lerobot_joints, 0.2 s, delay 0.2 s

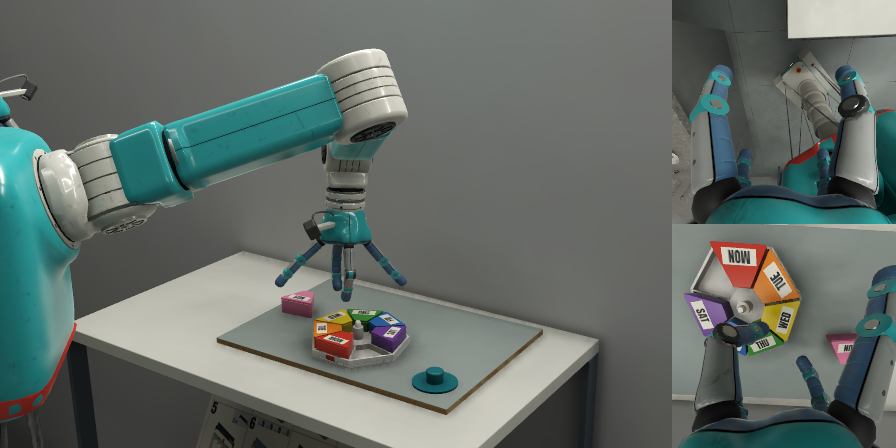R joints 65 111 -90 105 109 -68 -4, 292 -573 80, -10 8 -99, 99 11 -10, 47, tips 0 -30 123, 96 0 108, 0 31 123, -95 0 110. L joints 107 19 -63 88 -74 101 4, 351 -52 282, 0 0 -100, 0 -100 0, 126, tips 0 73 123, 73 0 123, 0 -73 123, -73 0 123. Torso joints 462. Base. Camera -1050 -451 621, 95 -8 -31, -9 -100 -3
{"right_j1.pos": 65.3, "right_j2.pos": 110.6, "right_j3.pos": -89.8, "right_j4.pos": 104.6, "right_j5.pos": 108.8, "right_j6.pos": -68.2, "right_j7.pos": -3.9, "right_grip.pos": 38, "right_thumb_x.pos": 0.0, "right_thumb_y.pos": -30.3, "right_thumb_z.pos": 122.8, "right_index_x.pos": 96.1, "right_index_y.pos": 0.0, "right_index_z.pos": 108.4, "right_middle_x.pos": 0.0, "right_middle_y.pos": 30.6, "right_middle_z.pos": 123.4, "right_ring_x.pos": -94.9, "right_ring_y.pos": 0.0, "right_ring_z.pos": 109.8, "left_j1.pos": 107.3, "left_j2.pos": 19.4, "left_j3.pos": -62.6, "left_j4.pos": 87.7, "left_j5.pos": -74.0, "left_j6.pos": 100.6, "left_j7.pos": 3.8, "left_grip.pos": 100, "left_thumb_x.pos": 0.0, "left_thumb_y.pos": 72.7, "left_thumb_z.pos": 123.1, "left_index_x.pos": 72.8, "left_index_y.pos": 0.0, "left_index_z.pos": 123.1, "left_middle_x.pos": 0.0, "left_middle_y.pos": -72.8, "left_middle_z.pos": 123.1, "left_ring_x.pos": -72.8, "left_ring_y.pos": 0.0, "left_ring_z.pos": 123.1, "t1.pos": 462.5, "forward.pos": 0.0, "left.pos": 0.0, "turn_left.pos": 0.0}

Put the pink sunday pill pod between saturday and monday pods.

{"right_j1.pos": 73.1, "right_j2.pos": 102.9, "right_j3.pos": -93.0, "right_j4.pos": 104.2, "right_j5.pos": 102.2, "right_j6.pos": -74.3, "right_j7.pos": -42.5, "right_grip.pos": 38, "right_thumb_x.pos": 0.0, "right_thumb_y.pos": -30.7, "right_thumb_z.pos": 123.1, "right_index_x.pos": 95.6, "right_index_y.pos": 0.0, "right_index_z.pos": 109.1, "right_middle_x.pos": 0.0, "right_middle_y.pos": 30.4, "right_middle_z.pos": 123.5, "right_ring_x.pos": -97.0, "right_ring_y.pos": 0.0, "right_ring_z.pos": 107.7, "left_j1.pos": 107.3, "left_j2.pos": 19.4, "left_j3.pos": -62.6, "left_j4.pos": 87.6, "left_j5.pos": -74.0, "left_j6.pos": 100.7, "left_j7.pos": 3.8, "left_grip.pos": 100, "left_thumb_x.pos": 0.0, "left_thumb_y.pos": 72.7, "left_thumb_z.pos": 123.1, "left_index_x.pos": 72.8, "left_index_y.pos": 0.0, "left_index_z.pos": 123.1, "left_middle_x.pos": 0.0, "left_middle_y.pos": -72.8, "left_middle_z.pos": 123.1, "left_ring_x.pos": -72.8, "left_ring_y.pos": 0.0, "left_ring_z.pos": 123.1, "t1.pos": 462.0, "forward.pos": -0.1, "left.pos": 0.0, "turn_left.pos": 0.0}
